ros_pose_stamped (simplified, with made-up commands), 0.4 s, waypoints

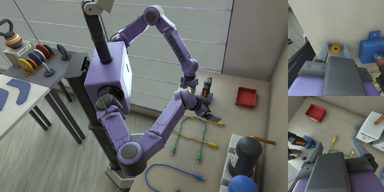R 539 -212 1025, 68 16 -71, 23 -97 0, 94. L 474 76 873, 0 0 -100, 71 -71 0, 46. Base. Camera 325 -840 1838, -10 69 -72, 99 0 -14
right_pose: {position: {x: 0.5391, y: -0.2123, z: 1.0245}, orientation: {x: -0.919, y: -0.107, z: -0.378, w: 0.045}}
right_gripper: {position: 0.0940}
left_pose: {position: {x: 0.4739, y: 0.0759, z: 0.8728}, orientation: {x: -0.924, y: -0.382, z: -0.001, w: 0.001}}
left_gripper: {position: 0.0462}
base: {forward: 0.0000, left: 0.0000, turn_left: 0.000}

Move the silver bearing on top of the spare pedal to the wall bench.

right_pose: {position: {x: 0.5392, y: -0.2123, z: 1.0245}, orientation: {x: -0.919, y: -0.107, z: -0.378, w: 0.045}}
left_pose: {position: {x: 0.4789, y: 0.0719, z: 1.0200}, orientation: {x: -0.979, y: -0.206, z: -0.003, w: 0.000}}
